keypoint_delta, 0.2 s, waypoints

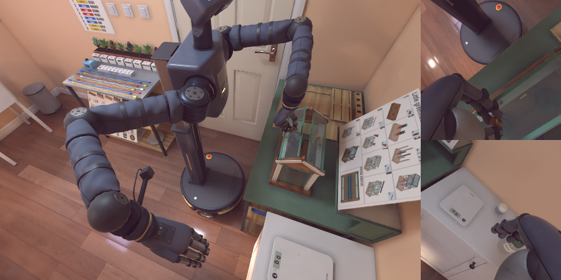R -113 555 110, 0 100 0, 96 0 -26, 96, tips 15 -12 123, 21 106 124, 4 106 125, -13 107 122, -28 104 102. L 294 658 555, 56 79 -24, 73 -61 -31, 5, tips 15 -35 124, 24 -55 125, 6 -56 125, -10 -43 56, -22 -42 51. Base. Camera 913, -6 79 61, 100 8 0

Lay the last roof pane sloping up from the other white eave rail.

R500499501t500500500i500500500r500500500 L500501503497501498505495495t501488496i498506498m500504498r500501500l501500500 B500500500
